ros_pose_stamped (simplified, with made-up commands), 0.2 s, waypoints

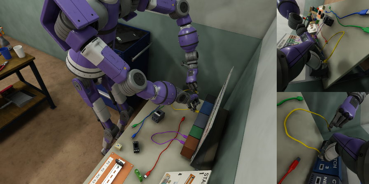R 520 166 731, 57 3 -82, 0 100 4, 0, tips 20 39 123, 17 55 125, 7 44 67, -10 41 60. L 471 290 761, 57 -3 -82, 1 100 -2, 1, tips 15 -35 124, 16 -58 125, 7 -45 63, -10 -43 55. Base. Camera 562 -591 1526, -36 62 -70, 85 52 2
right_pose: {position: {x: 0.5200, y: 0.1658, z: 0.7305}, orientation: {x: 0.004, y: 0.954, z: 0.018, w: 0.298}}
right_gripper: {position: 0.0000}
right_thumb: {thumb_x: 0.0200, thumb_y: 0.0391, thumb_z: 0.1233}
right_index: {index_x: 0.0173, index_y: 0.0546, index_z: 0.1248}
right_middle: {middle_x: 0.0065, middle_y: 0.0444, middle_z: 0.0670}
right_ring: {ring_x: -0.0099, ring_y: 0.0411, ring_z: 0.0596}
left_pose: {position: {x: 0.4707, y: 0.2902, z: 0.7612}, orientation: {x: 0.001, y: 0.954, z: -0.013, w: 0.300}}
left_gripper: {position: 0.0014}
left_thumb: {thumb_x: 0.0152, thumb_y: -0.0350, thumb_z: 0.1240}
left_index: {index_x: 0.0158, index_y: -0.0579, index_z: 0.1251}
left_middle: {middle_x: 0.0065, middle_y: -0.0448, middle_z: 0.0629}
left_ring: {ring_x: -0.0100, ring_y: -0.0435, ring_z: 0.0555}
base: {forward: 0.0000, left: 0.0000, turn_left: 0.000}

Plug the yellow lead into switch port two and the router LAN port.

right_pose: {position: {x: 0.5351, y: 0.1577, z: 0.7296}, orientation: {x: 0.005, y: 0.953, z: 0.014, w: 0.302}}
right_thumb: {thumb_x: 0.0160, thumb_y: 0.0441, thumb_z: 0.1223}
right_index: {index_x: 0.0174, index_y: 0.0493, index_z: 0.1227}
right_middle: {middle_x: 0.0066, middle_y: 0.0442, middle_z: 0.0681}
right_ring: {ring_x: -0.0099, ring_y: 0.0410, ring_z: 0.0600}
left_pose: {position: {x: 0.4719, y: 0.2903, z: 0.7607}, orientation: {x: 0.000, y: 0.954, z: -0.013, w: 0.300}}
left_gripper: {position: 0.0005}
left_thumb: {thumb_x: 0.0168, thumb_y: -0.0481, thumb_z: 0.1200}
left_index: {index_x: 0.0176, index_y: -0.0453, index_z: 0.1206}
left_middle: {middle_x: 0.0064, middle_y: -0.0447, middle_z: 0.0636}
left_ring: {ring_x: -0.0100, ring_y: -0.0435, ring_z: 0.0554}
base: {forward: -0.0002, left: 0.0000, turn_left: 0.000}
